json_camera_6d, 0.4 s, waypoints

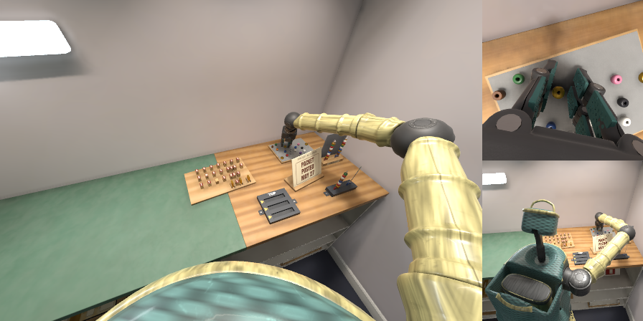R 292 -116 1048, 10 40 91, 97 16 -18, 28. Base. Camera 670, 0 -73 -68
{"arm": {"position": [0.292, -0.116, 1.048], "rotation": [0.220, -0.901, 0.374, 0.971, 0.164, -0.176], "gripper": 0.028}, "base": [0.000, 0.000, 0.000]}

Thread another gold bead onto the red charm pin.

{"arm": {"position": [0.292, -0.117, 1.047], "rotation": [0.221, -0.901, 0.374, 0.971, 0.165, -0.176], "gripper": 0.017}, "base": [0.000, 0.000, -0.001]}
